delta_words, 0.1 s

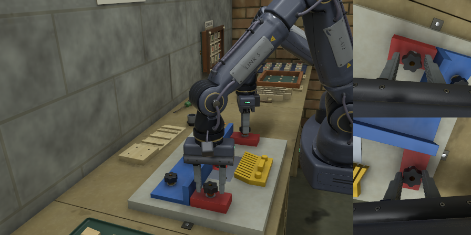R 206 422 990, 0 100 0, 9 0 100, 34. L 54 426 650, 0 100 0, -98 0 21, 44. Base. Camera 503, -2 35 94, 100 6 0

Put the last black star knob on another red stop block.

R down 3 tipaway 0 close 33 L right 1 away 1 ccw 22 B500500500
